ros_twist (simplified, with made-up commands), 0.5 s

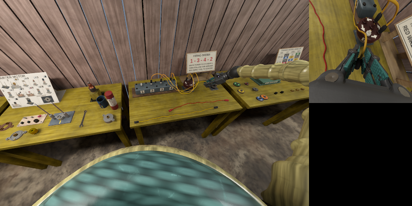R 940 -351 930, 23 61 -76, 97 -18 14, 16. Base. Camera 127 10 1549, 63 10 -77, 16 -99 0

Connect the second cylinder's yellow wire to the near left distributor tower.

twist: {linear: {x: -0.022, y: 0.088, z: 0.067}, angular: {x: 0.65, y: -0.15, z: -0.23}}
gripper: {position: 0.000}
cmd_vel: {linear: {x: 0.000, y: 0.000}, angular: {z: 0.000}}
